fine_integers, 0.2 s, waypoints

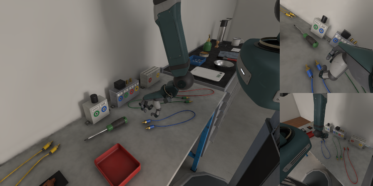R 436 18 43, 9 19 -98, 96 -27 3, 14, tips 17 26 106, 18 66 108, 6 44 74. Base. Camera 248 514 504, 35 -76 -54, -91 -41 -2
43565,1777,4258,-24118,-18353,-2804,1388,1685,2582,10631,1764,6584,10765,620,4356,7434,0,0,0

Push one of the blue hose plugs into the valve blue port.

43515,1429,3839,-24148,-18317,-2788,1098,1785,2782,10631,1764,6684,10765,520,4356,7434,-7,0,-1
